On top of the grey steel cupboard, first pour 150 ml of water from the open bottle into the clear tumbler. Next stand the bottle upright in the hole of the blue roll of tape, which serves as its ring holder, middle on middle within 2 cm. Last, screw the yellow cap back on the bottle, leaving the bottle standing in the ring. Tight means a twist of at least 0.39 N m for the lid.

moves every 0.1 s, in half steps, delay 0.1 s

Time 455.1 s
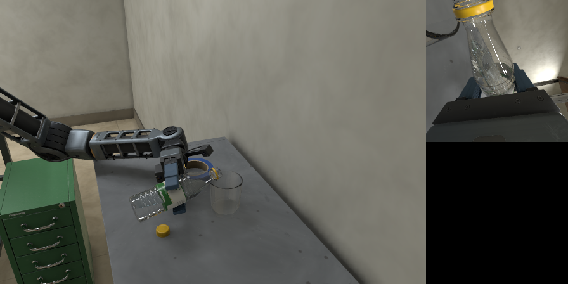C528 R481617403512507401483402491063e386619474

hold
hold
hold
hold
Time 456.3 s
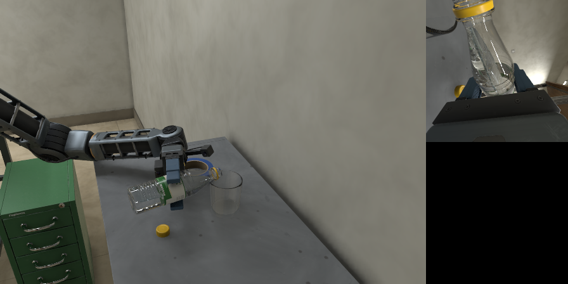C528 R481613403513502401494400497063e386620473

hold
hold
hold
hold
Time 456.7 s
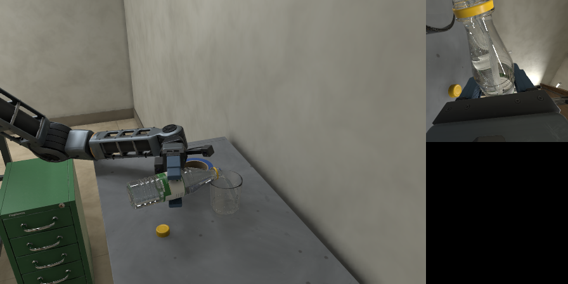C528 R481611403512500401500400500063e386620473

hold
hold
hold
hold
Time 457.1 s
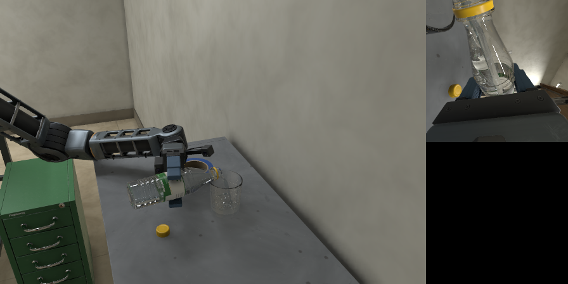C528 R481611403512500401500400500063e386620473

hold
hold
hold
hold
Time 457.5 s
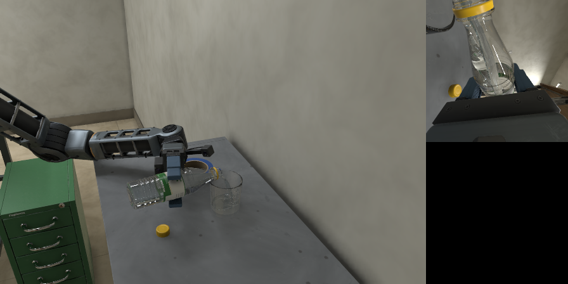C528 R481611403512500401500400500063e386620473

hold
hold
hold
hold
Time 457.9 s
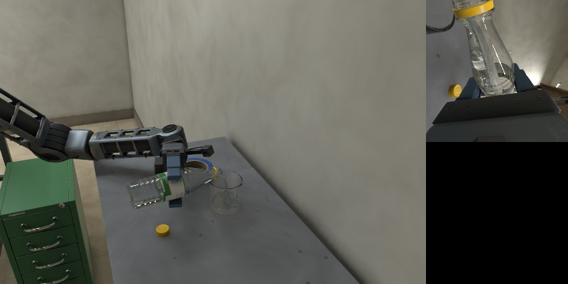C528 R481611403512500401500400500063e386620473

hold
hold
hold
hold
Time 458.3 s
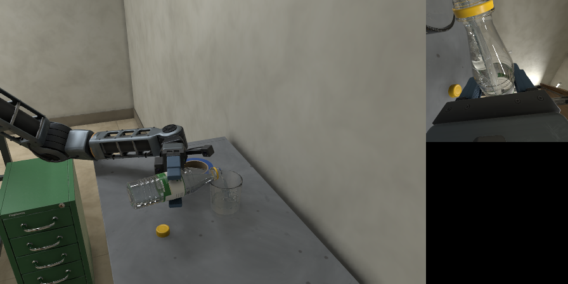C528 R481611403512500401500400500063e386620473

hold
hold
hold
hold
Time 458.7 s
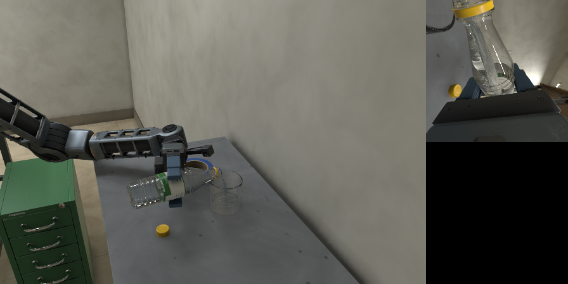C528 R481611403512500401500400500063e386620473

hold
R500492500498500504500
R500488500496500508500
R499490498
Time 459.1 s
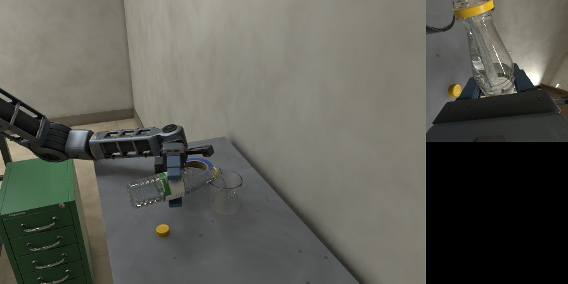C528 R481611403512499401501400501063e386619473

hold
hold
hold
hold
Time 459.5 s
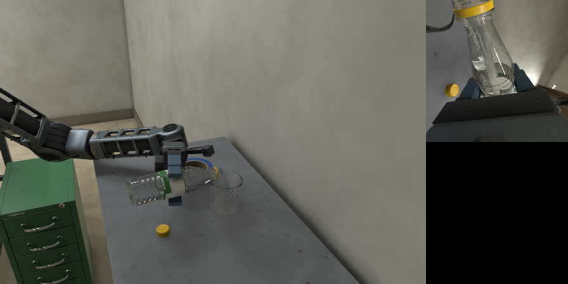C528 R481610403512499401504400502063e386619474

hold
hold
hold
hold
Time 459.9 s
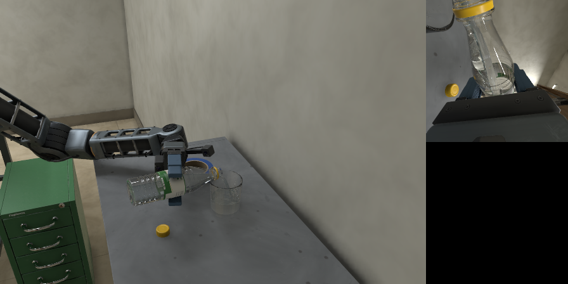C528 R481610403512499401504400502063e386619474

hold
hold
hold
hold
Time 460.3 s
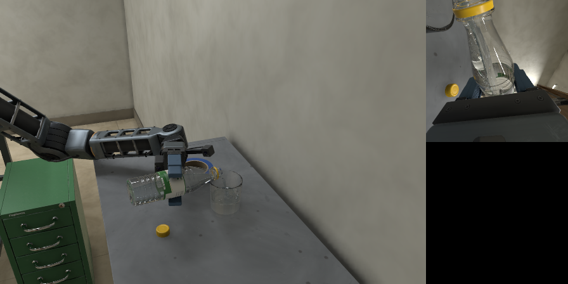C528 R481610403512499401504400502063e386619474

hold
hold
hold
hold
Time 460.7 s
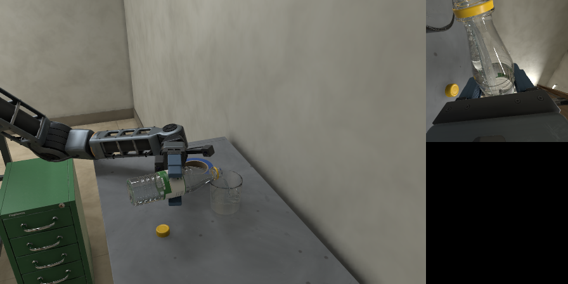C528 R481610403512499401504400502063e386619474

hold
hold
R499496498
hold
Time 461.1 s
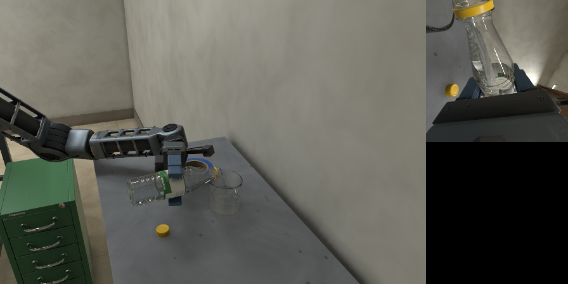C528 R481610403512499401504400502063e386619474

hold
hold
hold
hold
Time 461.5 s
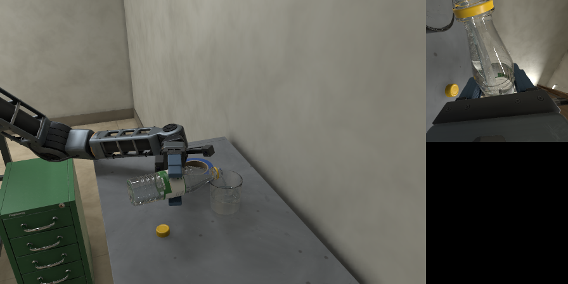C528 R481610403512499401504400502063e386619474

hold
hold
hold
R499494498498500501500
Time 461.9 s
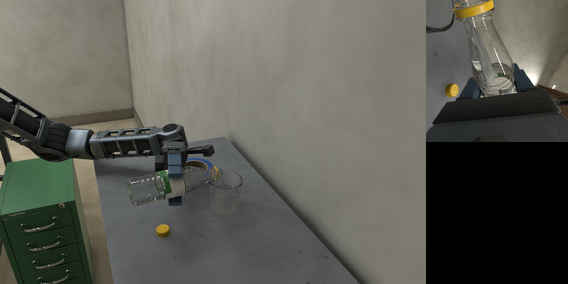C528 R481610403512499401504400502063e386619474

R499492498498500504500
hold
hold
hold
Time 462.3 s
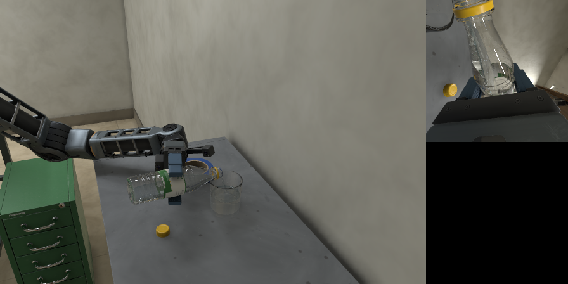C528 R481609403512498401505400503063e386619474

hold
hold
hold
hold
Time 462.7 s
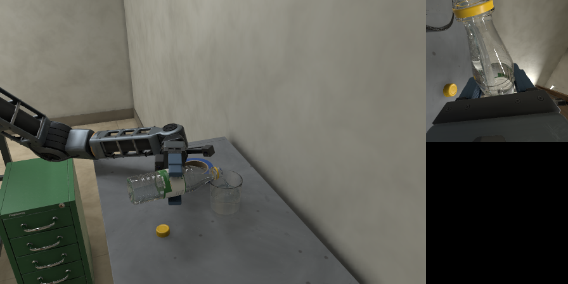C528 R481609403512498401505400503063e386619474

R499498498500500497500
R499508498506500488500
R497518500511500479500
R497522500515500473500
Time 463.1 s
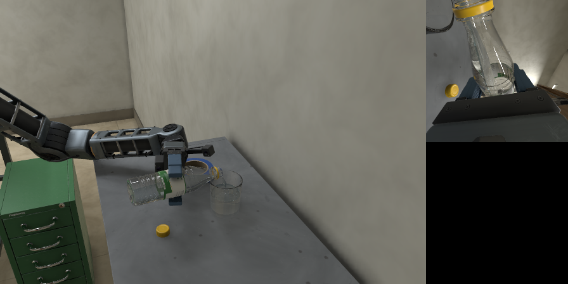C528 R481610403512499401501400501063e386619474

R499520498517500469500
R501512504518500468500
R504504515519498470500
R507496528519496472500
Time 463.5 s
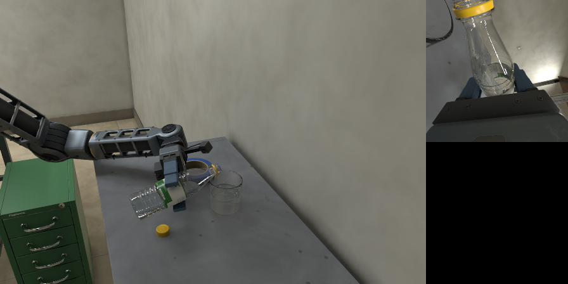C528 R481615403513507401481402491063e386619474

R508492539519496472500
R507490548521494471500
R507490551521492471500
R508488552520492474500
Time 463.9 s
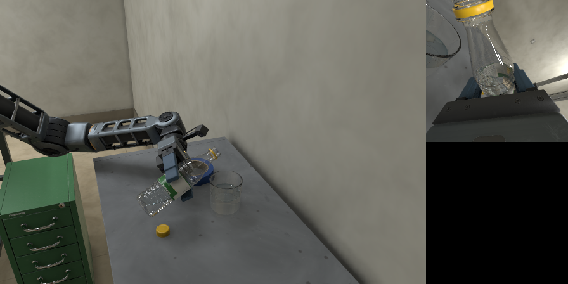C528 R483615410519518404461411475063e384617478

R511488553520492474500
R511488553522492473500
R510488551521492471500
R508488552519492472500
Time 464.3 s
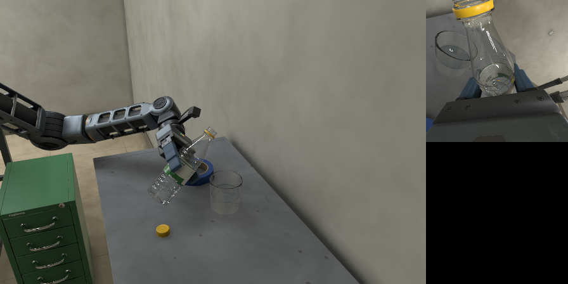C528 R486613424532529410444430457063e380615483

R508488552520492474500
R509488554522490473500e482500506
R511486553521492471500
R511486553521492471500
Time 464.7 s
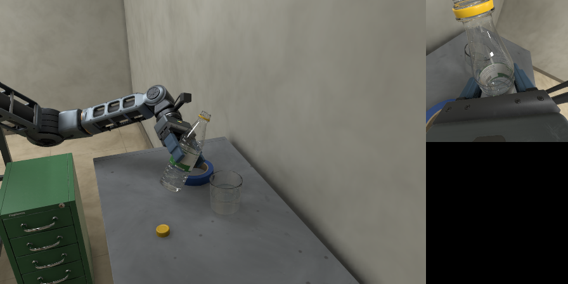C528 R488611436545535418434451443062e376614485

R509486554522492473500
R509486554520492474500
R511486553520492474500
R510486548520492474500
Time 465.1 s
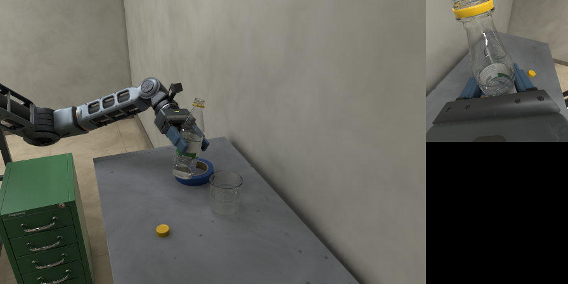C528 R491609448558537427430476433062e372614487

R508490542517492476500
R503506530512494483500
R502518519507498489500
R501514507
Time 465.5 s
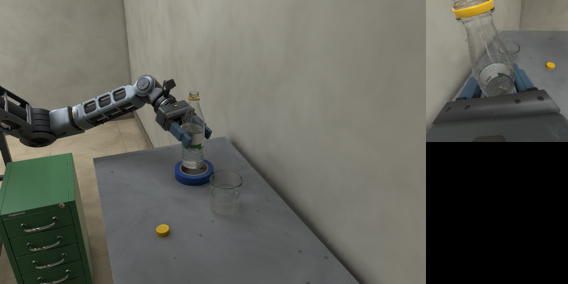C528 R493608457567535435431496427062e368615486

R500502500
hold
hold
hold
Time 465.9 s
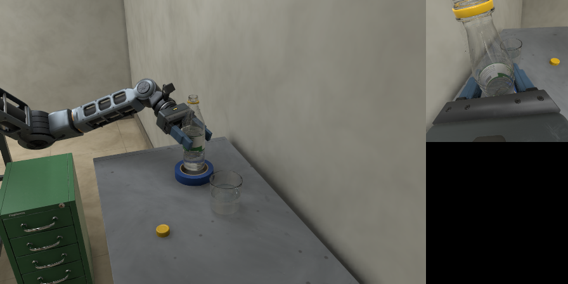C528 R493611459568534435431500427062e368616486

hold
hold
hold
hold
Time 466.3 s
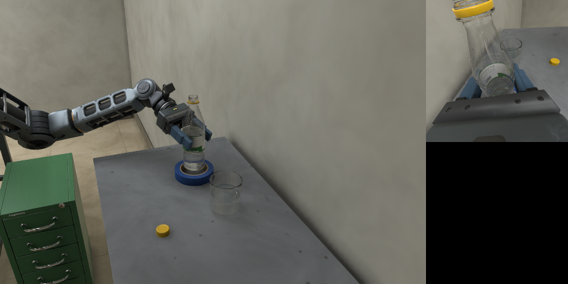C528 R493611459568534435431499427062e368616486

hold
hold
hold
hold
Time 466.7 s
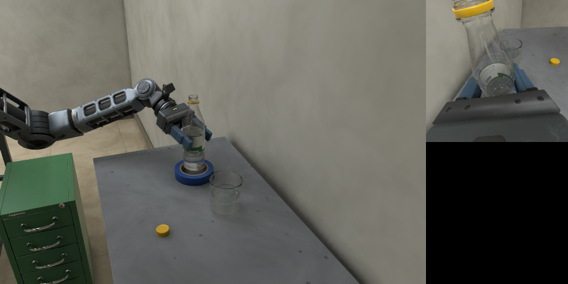C528 R493611459568534435431499427062e368616486

hold
hold
hold
R500504497502498499500
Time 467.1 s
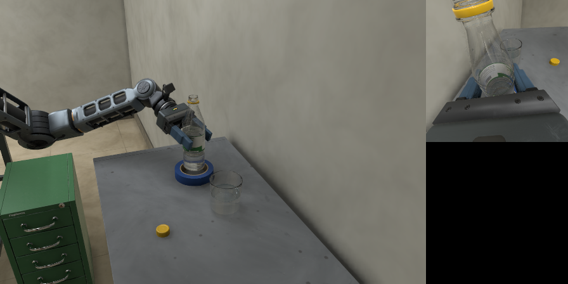C528 R493611459568534435431499427062e368616486

R500512497
R499518498
R499520498
R499520498
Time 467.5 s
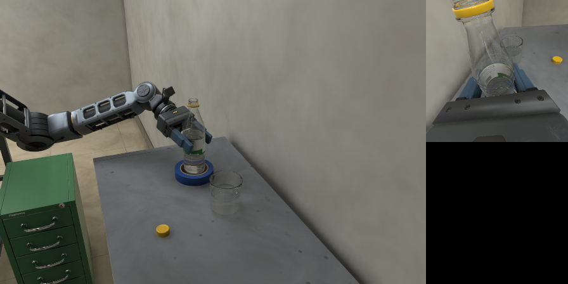C528 R493614459569534436432500427062e367618484

R499516498
R500510500
R500508500
R499504498
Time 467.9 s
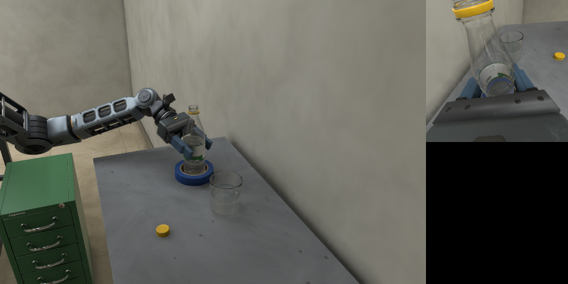C528 R493618459569534436432500427062e367619483

R499508498
hold
hold
R499506496
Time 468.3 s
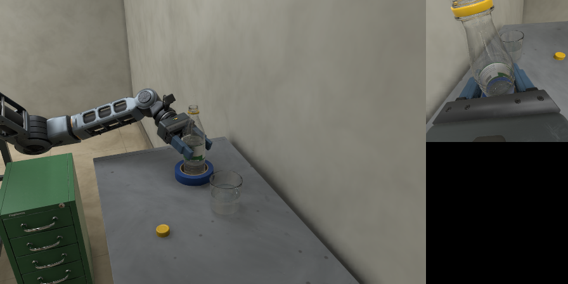C528 R493618459569534436432500426063e367619483

hold
hold
R499496498500500500500
hold
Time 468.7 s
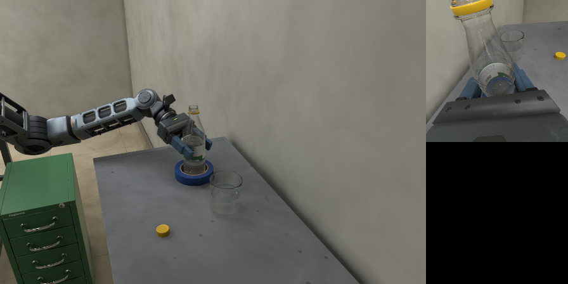C528 R493618459569534436432500426062e367619483

hold
hold
R499498498500500500528
hold
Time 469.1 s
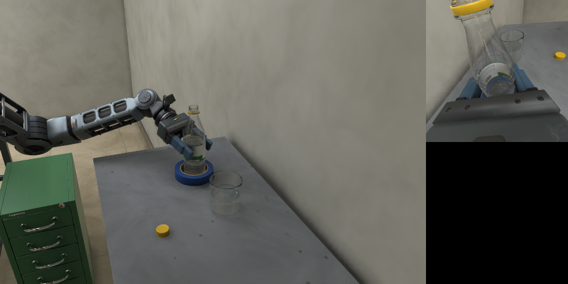C528 R493618459569534436432500426062e367619483

hold
hold
hold
hold
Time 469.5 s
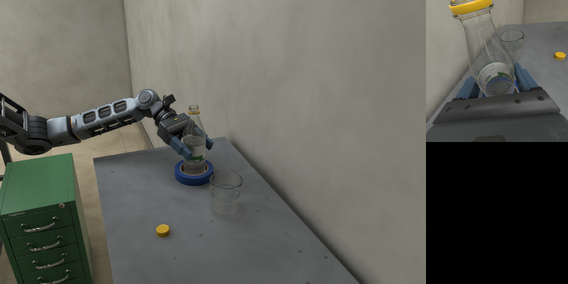C528 R493618459569534436432500426077e367619482

hold
hold
hold
hold
